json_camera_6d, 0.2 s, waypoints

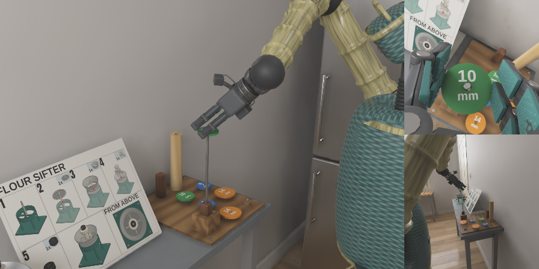R 10 -27 1368, -67 56 49, 37 -32 87, 58. Camera 1602, 1 -94 -35
{"arm": {"position": [0.010, -0.027, 1.368], "rotation": [-0.642, -0.767, -0.004, 0.374, -0.318, 0.871], "gripper": 0.058}}

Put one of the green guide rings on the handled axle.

{"arm": {"position": [0.009, -0.018, 1.370], "rotation": [-0.642, -0.767, -0.004, 0.374, -0.318, 0.871], "gripper": 0.049}}
